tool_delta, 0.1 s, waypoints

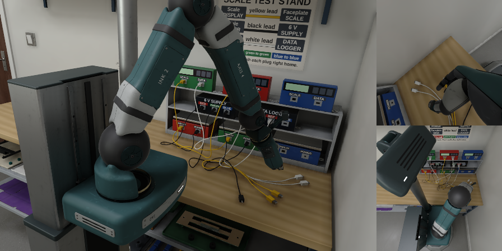R 332 433 831, 47 43 77, 22 79 -57, 17, tips 15 24 124, 15 70 125, 6 43 74. Base. Camera 584, 2 37 93, 100 -5 0

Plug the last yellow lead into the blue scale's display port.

R496506503493496509501t500500500i500500500m500500500 B500500500
